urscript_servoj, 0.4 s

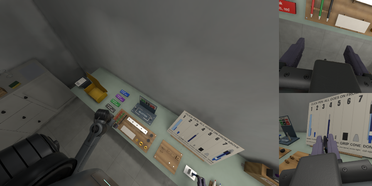R joints -15 38 -51 46 80 56 86, 284 -401 158, 89 44 10, 44 -90 -1, 13. L joints -32 -4 10 132 15 -99 -25, 234 315 211, 0 0 -100, 0 -100 0, 94. Torso joints 693. Base. Camera 216 37 970, 42 28 -86, 55 -84 0
servoj([-0.2627, 0.6567, -0.8861, 0.8107, 1.3961, 0.9702, 1.5067]) # right
rq_move(219) # right
servoj([-0.5661, -0.0619, 0.1758, 2.2957, 0.2638, -1.7335, -0.4419]) # left
rq_move(0) # left
set_torso([0.693])
set_base([0.000, 0.000, 0.0000])

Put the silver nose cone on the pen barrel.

servoj([-0.2763, 0.6387, -0.8271, 0.8115, 1.3498, 1.0175, 1.4781]) # right
rq_move(229) # right
servoj([-0.5661, -0.0619, 0.1766, 2.2970, 0.2638, -1.7350, -0.4426]) # left
set_base([0.000, 0.000, 0.0003])
